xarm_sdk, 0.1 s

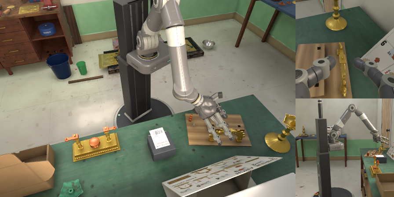R 699 -48 190, 63 50 -59, 64 -77 3, 31, tips 0 -28 176, 30 125 157, 0 26 178, -30 125 157. Base. Camera 911 -705 960, -53 44 -72, 64 77 -1
arm.set_servo_cartesian([698.6, -47.8, 189.7, 176.7, -53.5, 42.1])
arm.set_gripper_position(175)
arm.move_thumb(0.0, -28.4, 176.1)
arm.move_index(30.3, 124.6, 157.0)
arm.move_middle(0.0, 26.3, 178.2)
arm.move_ring(-30.3, 124.7, 156.7)
base.move(0.0, 0.0, 0.0)

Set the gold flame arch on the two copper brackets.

arm.set_servo_cartesian([714.7, -32.5, 180.7, 176.4, -54.8, 47.2])
arm.set_gripper_position(176)
arm.move_thumb(0.0, -28.4, 176.2)
arm.move_index(30.3, 124.7, 156.8)
arm.move_middle(0.0, 26.5, 178.2)
arm.move_ring(-30.3, 124.5, 157.4)
